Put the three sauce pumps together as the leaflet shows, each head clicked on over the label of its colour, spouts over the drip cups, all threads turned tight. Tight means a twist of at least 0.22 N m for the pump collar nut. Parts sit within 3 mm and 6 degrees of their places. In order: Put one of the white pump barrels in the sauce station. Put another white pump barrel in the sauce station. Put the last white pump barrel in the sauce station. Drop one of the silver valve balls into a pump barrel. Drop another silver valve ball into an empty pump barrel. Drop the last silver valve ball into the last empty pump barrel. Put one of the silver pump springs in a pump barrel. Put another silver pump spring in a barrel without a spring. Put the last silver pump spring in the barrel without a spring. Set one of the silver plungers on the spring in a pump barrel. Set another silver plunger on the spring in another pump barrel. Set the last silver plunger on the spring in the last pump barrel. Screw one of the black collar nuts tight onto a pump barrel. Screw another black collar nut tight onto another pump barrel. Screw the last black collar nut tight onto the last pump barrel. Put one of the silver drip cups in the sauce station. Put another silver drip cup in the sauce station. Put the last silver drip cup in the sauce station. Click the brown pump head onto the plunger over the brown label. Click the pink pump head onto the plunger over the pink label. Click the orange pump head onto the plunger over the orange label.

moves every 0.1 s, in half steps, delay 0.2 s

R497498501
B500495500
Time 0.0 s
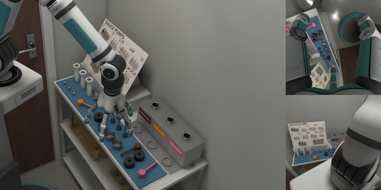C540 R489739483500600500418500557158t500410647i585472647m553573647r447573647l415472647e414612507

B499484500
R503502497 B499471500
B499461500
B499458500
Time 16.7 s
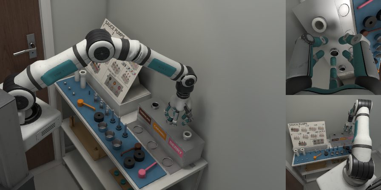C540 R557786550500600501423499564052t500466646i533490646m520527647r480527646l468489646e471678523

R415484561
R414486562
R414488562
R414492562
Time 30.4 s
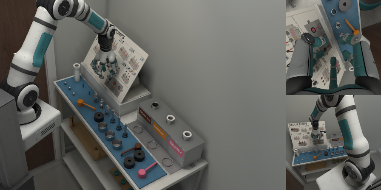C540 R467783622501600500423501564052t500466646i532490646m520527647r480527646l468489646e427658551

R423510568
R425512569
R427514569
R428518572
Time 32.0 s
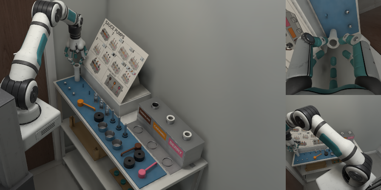C540 R429800667501600500423500564052t500466646i532489646m520527647r480527646l468489646e414685580

R502528496
R502532496
R501526498m499499500r500499500l501501500
R501520498t500504500i496501500m497496500r502496500l505502500
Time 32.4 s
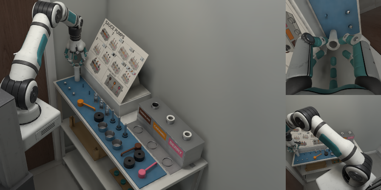C540 R429805667501600500423501564052t500466646i532489646m520527647r480527646l468489646e414688582

R500518496t500507500i493502500m495493500r504493500l508503500
Rt500510501i490503501m497496500r506492500l510503500
R501500498t500504501i496501501m497496500r503497500l505501500
R501498498t500504500i496501500m497496500r503496500l504501500
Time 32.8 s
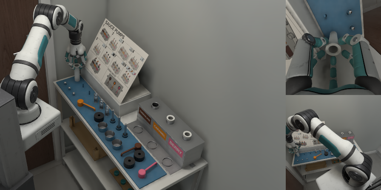C540 R429810667501600500423500564042t500471646i528491646m517523647r483523646l472491647e414690583

Rt500502498i496502497m497495498r503496498l504501498
Rt500508496i489504494m493490495r507491495l511504495
Rt500512494i483506491m489486491r510486491l518506491
R502498496t500513494i482506491m489485491r511485491l518506490
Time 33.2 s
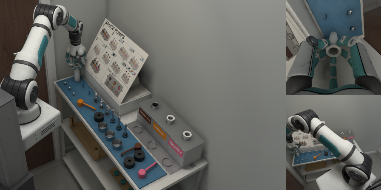C540 R429810667501600500423500564036t500474646i525492646m515521647r485520647l476492647e414690583

R502498494
hold
Rm489486491
hold
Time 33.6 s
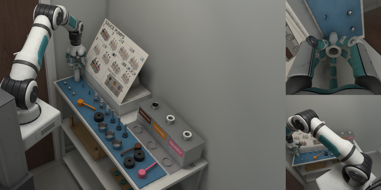C540 R429810667501600500423500564034t500475646i524492646m515520646r485520646l477492646e414690583

hold
R502474496
R502452496
R506442490
R515444478
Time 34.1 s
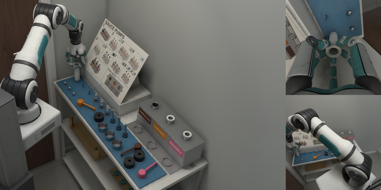C540 R429805667501600500423500564034t500475646i524492646m515520646r485520646l477492646e414687581

R532444463
R548446446
R557448433
R564452427
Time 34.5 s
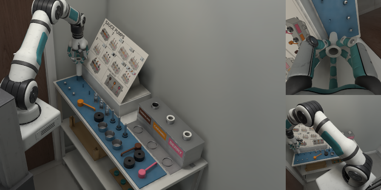C540 R436793659501600500423500564034t500475646i524492646m515520646r485520646l477492646e417676574

R569456425
R571460425
R571462425
R572464423
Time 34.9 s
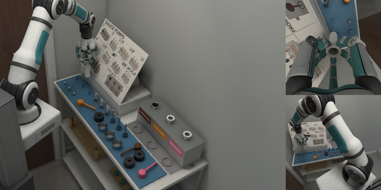C540 R453783641500600501423500564034t500475646i524492646m515520646r485520646l477492646e422665562

R574466424
R574468424
R576470425
R578472426
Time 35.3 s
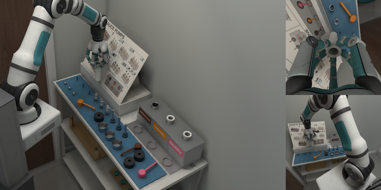C540 R467776627500600501423500564034t500475646i524492646m515520646r485520646l477492646e426658551

R579472428
R579474428
R581476429
R582478430
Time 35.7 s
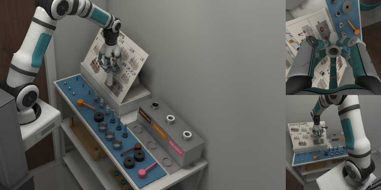C540 R484771611500600501423500564034t500475646i524492646m515520646r485520646l477492646e431654542

R585480433
R587484434
R590488437
R592490442i484506492r509485491l517505491
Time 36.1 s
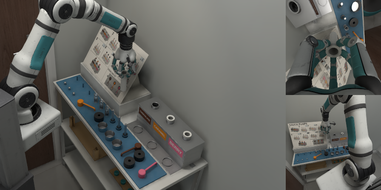C540 R506767595500600500423500564034t500475646i524492646m515520646r485520646l477492646e437654536

R594498450
R597504457
R597516474
R590526491
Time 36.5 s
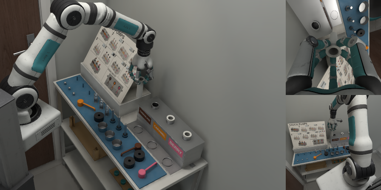C540 R527767585500600500423500564034t500475646i524492646m515520646r485519646l477492646e448659535

R568528504
R544522509
R519510506
hold
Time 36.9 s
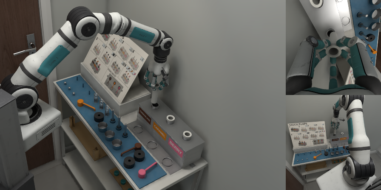C540 R541773586500600500423500564034t500475646i524492646m515520646r485519646l477492646e459670538

R498496499
Ri483505492r510486491l516507491
hold
hold
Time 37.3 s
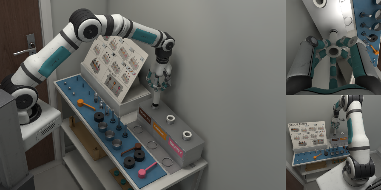C540 R541773586500600500423500564034t500475646i524492646m515520646r485519646l477492646e459671538

R497498501
R497496501
R497496501
hold
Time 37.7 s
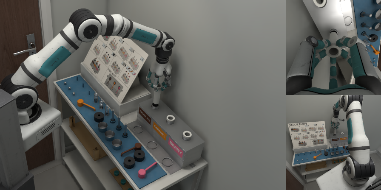C540 R541773586500600500423500564034t500475646i524492646m515520646r485520646l477493646e459671538

hold
hold
R497510497
R496520498
R498524499
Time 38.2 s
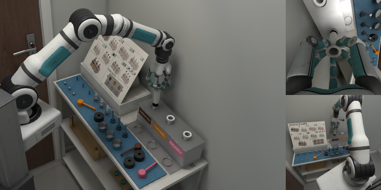C540 R541773586501600500423500564034t500475646i524492646m515520646r485520646l477493646e459671538

R498524499
R499536497
R499548497
R499560497i484505492r510487492l517505491
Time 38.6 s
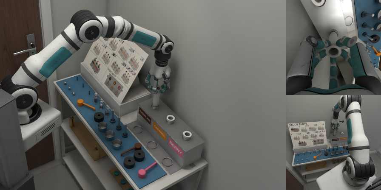C540 R541779586500600500423500564034t500475646i524492646m515520646r485520646l477493646e461673539

R499568497
R499566497500500500500
R498558499
R498540499
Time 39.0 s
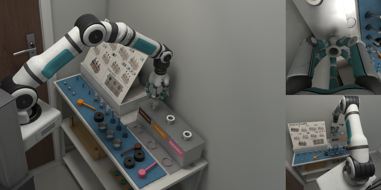C540 R541793586500600500423500564034t500475646i524492646m515520646r485520646l477492646e465680542

R498524499
R499510497
hold
hold
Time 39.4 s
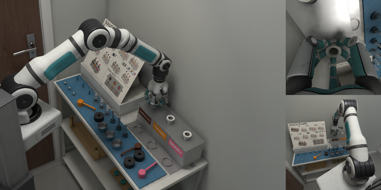C540 R541801586500600500423500564034t500475646i524492646m515520646r485520646l477492646e467683543

R498502499t500509496i488504495m491489494r507490495l513504494
Rt500503499i496501498m497496498r503496498l504502498
Rt500499500i501500500m500501500r500501500l499500500
hold
Rt500499500m500501500r500501500
R499498497i501500500m500501500r499501500l499500500
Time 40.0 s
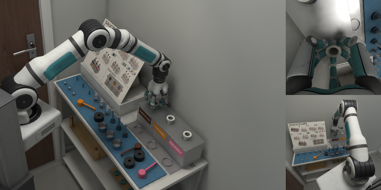C540 R541802586500600500423500564037t500473646i526491646m516521646r485521646l475492646e467683543

R495480496t500497500i502499500m502502500r498502500l497499500
R489460495t500501500i499500500m500499500r500499500l500500499
R470456488l501500500
R447464481i498501500r501499500l501500500
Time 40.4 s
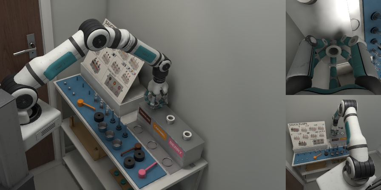C540 R540799586500600500423500564040t500472646i527491646m517523647r483522646l474491646e465680542

R424472486m499500500
R407478495t500499500r500501500
R397490508i501500500
R395500520
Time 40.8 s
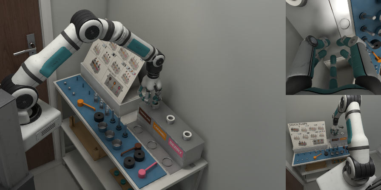C540 R527792583501600500423500564037t500474646i525491646m516522647r484521646l474492646e455668539

R397510530
R400516533l499500500
R401520536
R402524540
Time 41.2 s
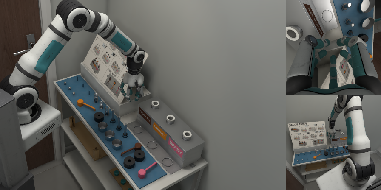C540 R502794589501600500423501564039t500472646i526491646m516522647r484522646l474491646e445661541

R405526543
R408530545
R410532546
R410532548
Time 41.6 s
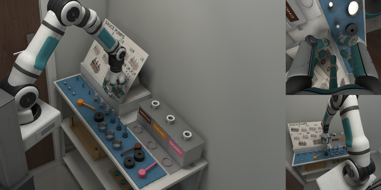C540 R483799598501600500423501564039t500472646i526491646m516522647r484522646l474491646e437660548

R412532551
R413536549
R415536550
R416536552
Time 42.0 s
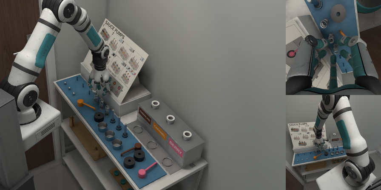C540 R463807609501600499423501564039t500472646i526491646m516522647r484522646l474491646e431664557

R418538553
R418540553
R423538553
R428536549
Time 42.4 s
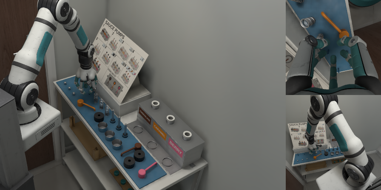C540 R445816621501600499423501564039t500472646i526491646m516522647r484522646l474491646e423670568

R444528538
R462518525
R480508511
hold
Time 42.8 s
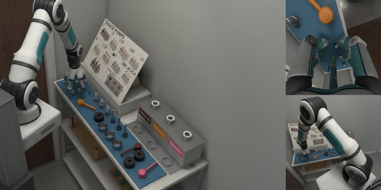C540 R430823631501600499423501564039t500472646i526491646m516522647r484522646l474491646e417677575

R501498498
hold
hold
hold
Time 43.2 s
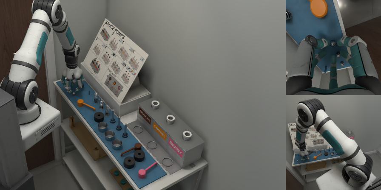C540 R429824633500600500423500564039t500472646i526491646m516522647r484522646l474491646e416678575

hold
R503496497
hold
R502498496
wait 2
R501506498t500503500i497501500m498497500r502498500l503501500
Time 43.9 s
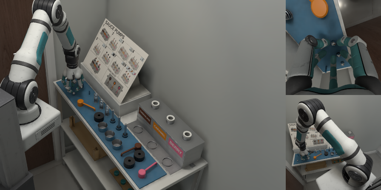C540 R429824632500600500423500564039t500472646i526491646m516522647r484522646l474491646e417677575

R501512498t500504500i496501500m497496500r503496500l504501500
R500516500t500504500m497496500
R501516498m499499500r501498500
R499518497t500503499i495502498m497495498r503496498l505502498
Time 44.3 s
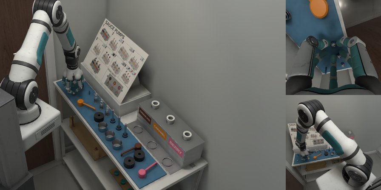C540 R429826633500600500423500564032t500476646i523492646m514519647r486519646l477492646e417679576

R501522498t500501500i499500500m499499500r500499500l501500500
R501524498t500504500i497501500m497496500r502497500l503501500
R501522498t500506501i495502501m498497501r503495501l505502501
R499512497t500510501i491503501r506492501l509503501
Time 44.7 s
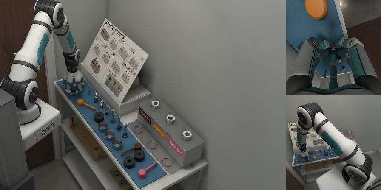C540 R429831633500600500423500564026t500478646i521493646m512517646r487517646l479493646e417683578

Rt500505500i496502500m497496500r503496500l504501500
Rt500505500i495502500m497496500r503496500l505502500
R500502496t500504498i496501498m498496498r503496497l504501498
R502498494t500507496i491503495m495493495r506492495l509503495
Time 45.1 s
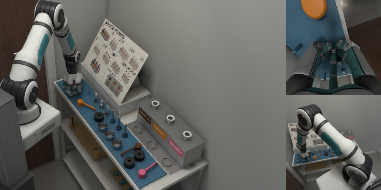C540 R429833633500600500423500564014t500486647i515495647m509512647r491512647l486495647e417684579

R508484490t500510494i487504492m493489492r509488492l513504492
R516466487t500510494i487504492m492490492
R533456477m493490493
R551454465t500509495
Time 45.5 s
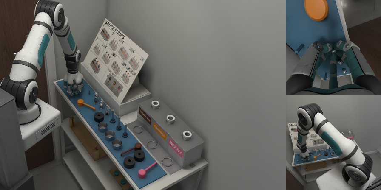C540 R432829631500600500423500564010t500488646i513496646m508511646r492510646l488496645e418681577

R569456452
R578460445
R583464443
R586466442
